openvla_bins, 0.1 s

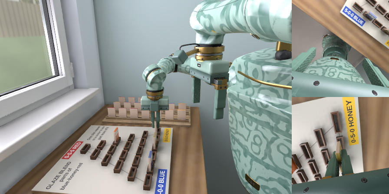R 42 116 863, 4 95 31, 99 -1 -12, 7. L 157 22 536, 4 95 31, -20 -29 93, 110. Base. Camera 466, -4 -95 -31

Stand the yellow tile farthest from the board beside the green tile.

128 128 128 128 128 128 1 128 128 128 128 128 128 255 128 128 128
